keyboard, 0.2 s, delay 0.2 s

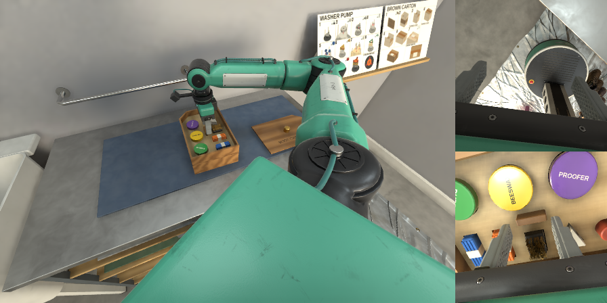R -87 456 511, 0 100 0, -32 0 95, 51. L -515 226 -57, 0 100 0, 64 0 76, 110. Base. Head -50 50. Camera 570, -1 77 64, 100 1 0

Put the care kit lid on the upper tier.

R> d33 r2 w6 e8
